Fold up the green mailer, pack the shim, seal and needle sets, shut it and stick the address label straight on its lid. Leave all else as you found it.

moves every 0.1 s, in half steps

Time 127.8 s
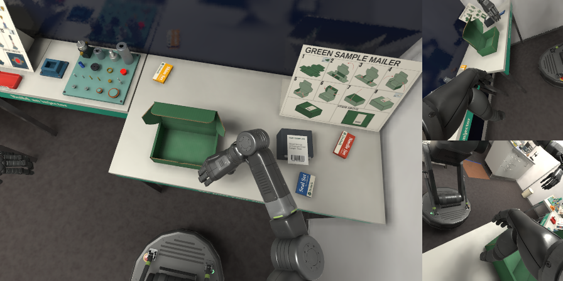C570 R508699286500600500409500459082t515498624i521595625m504596625r487596621l473595607e553658229 L348681284500600501406500465080t515501624i521405626m504405626r487405622l473405607e319639201

B521505468
B528506457
B533506447
B539507438
B543508432
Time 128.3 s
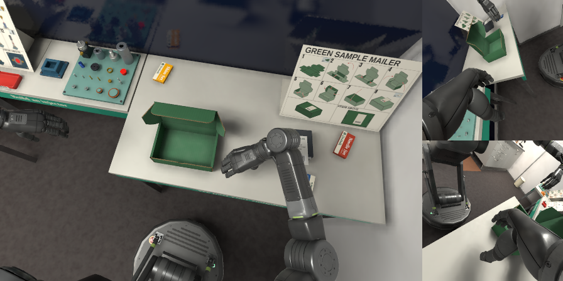C570 R529700291500600500403500477082t515498624i521595625m504596625r487596621l473595607e562658227 L371681320500600500401500484080t515501624i521405626m504405626r487405622l473405607e326639240

B546508428
B548508424
B550508422
B550508422
B549508424
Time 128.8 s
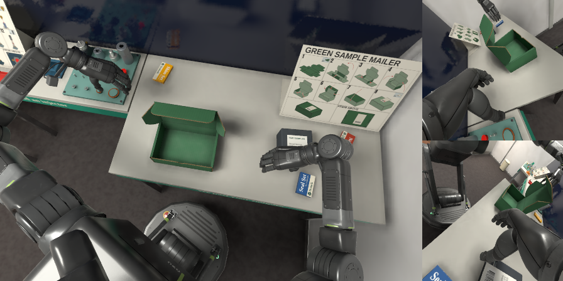C570 R559700292500600499400500502082t515498624i521595625m504596625r487596621l473595607e575658220 L413681360500600500400500510080t515501624i521405626m504405626r487405622l473405607e353639299

B546508427
B542507433
B538507439
B532506449
B526505459
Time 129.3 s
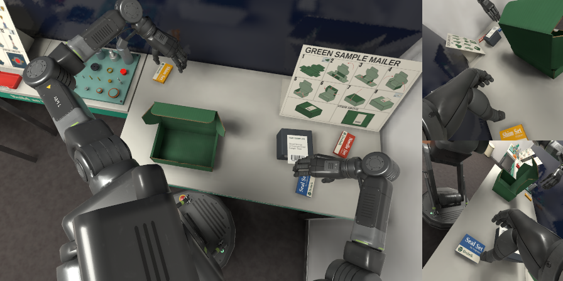C570 R587700285500600499404500527082t515498624i521595625m504596625r487596621l473595607e584658211 L462681387500600500406500533080t515501624i521405626m504405626r487405622l473405607e387640342

B520504469
B513503479
hold
hold
hold
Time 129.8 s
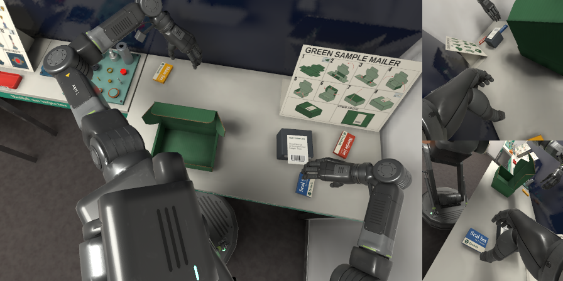C570 R593700282500600500406500533082t515498624i521595625m504596625r487596621l473595607e586658209 L475681391500600500408500539080t515501624i521405626m504405626r487405622l473405607e398640352

hold
hold
hold
hold
hold
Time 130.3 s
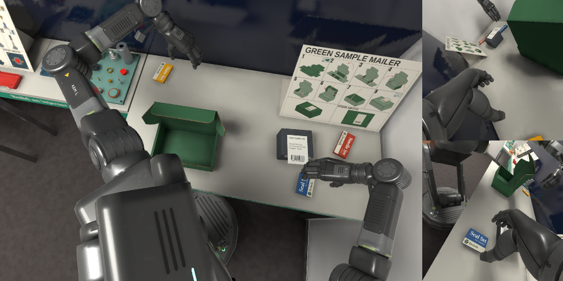C570 R593700282500600499405500533082t515498624i521595625m504596625r487596621l473595607e586658209 L475681391500600500408500539080t515501624i521405626m504405626r487405622l473405607e398639352

hold
L469524515
L442554533
L428568540
L428566540
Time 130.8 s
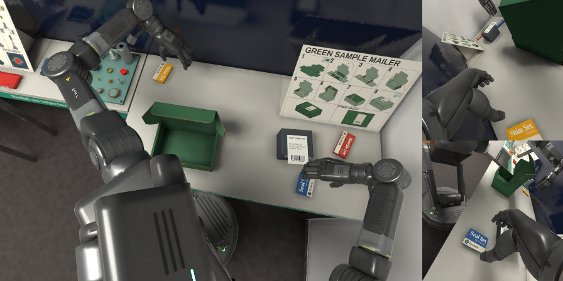C570 R593700282500600499406500533082t515498624i521595625m504596625r487596621l473595607e586658209 L463692399500600500408501539080t515501624i521405626m504405626r487405622l473405607e397643350

L430564539e500502500
L430562539
L430562539
L436558537
L459534524
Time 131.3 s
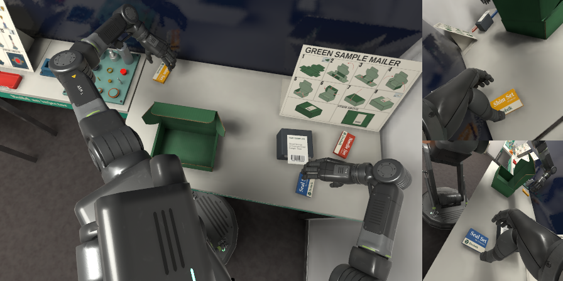C570 R593700282500600500406500533082t515498624i521595625m504596625r487596621l473595607e586658209 L445709409501600500408501539080t515501624i521405626m504405626r487405622l473405607e400644352

L488508508
hold
hold
hold
hold
R498540495 L498524499
